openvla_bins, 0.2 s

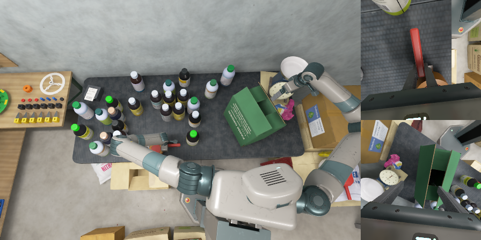R 592 -145 1114, -1 27 96, -92 37 -11, 116. L -112 208 1535, 2 32 95, 4 94 -32, 22. Base. Camera 2279, -2 -32 -95

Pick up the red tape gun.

128 128 128 128 128 128 231 128 121 108 128 128 128 0 128 128 128
